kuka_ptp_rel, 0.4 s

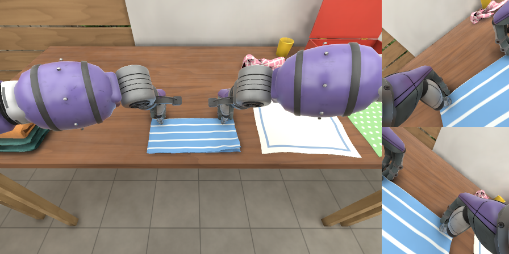R joints 126 37 -114 102 -132 55 -100, 590 -103 15, 0 0 -100, 100 9 0, 2, tips 15 37 124, 21 54 125, 4 54 125, -12 50 122. L joints 110 37 -93 101 42 -69 75, 590 95 15, 0 0 -100, -100 0 0, 6, tips 16 -37 124, 21 -57 126, 4 -58 126, -13 -58 121. Torso joints 331. Base. Head 0 49. Camera 190 0 428, 66 0 -75, 0 -100 0

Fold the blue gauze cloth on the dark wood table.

R: PTP_REL {A1 0.10, A2 0.02, A3 0.05, A4 -0.19, A5 0.26, A6 -0.09, A7 -0.29}
R: GRIP(3.1)
R: SET_thumb({thumb_x 0.0, thumb_y -1.8, thumb_z 0.1})
R: SET_index({index_x 0.0, index_y 1.6, index_z -0.1})
R: SET_middle({middle_x 0.0, middle_y 1.9, middle_z -0.1})
R: SET_ring({ring_x 0.0, ring_y 2.5, ring_z 0.0})
L: PTP_REL {A1 0.08, A2 -0.15, A3 0.13, A4 -0.21, A5 0.17, A6 -0.06, A7 -0.18}
L: GRIP(11.8)
L: SET_thumb({thumb_x 0.1, thumb_y 7.4, thumb_z 0.3})
L: SET_index({index_x -0.2, index_y -5.3, index_z -0.4})
L: SET_middle({middle_x 0.0, middle_y -5.8, middle_z 0.3})
L: SET_ring({ring_x 0.0, ring_y -5.9, ring_z 0.0})
